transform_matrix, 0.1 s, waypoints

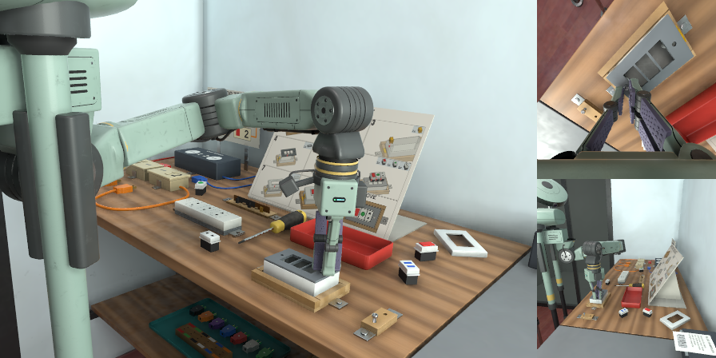R 397 -385 60, 0 1 -100, 93 38 0, 8. Base. Camera -281 -521 384, 91 33 -27, 35 -94 4
matrix: -0.379 0.925 -0.001 0.397 0.925 0.379 0.006 -0.385 0.006 0.002 -1.000 0.060; gripper: 0.008
base: 0.000 0.000 0.000

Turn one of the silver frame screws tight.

matrix: -0.382 0.924 -0.001 0.397 0.924 0.382 0.007 -0.385 0.007 0.001 -1.000 0.060; gripper: 0.018
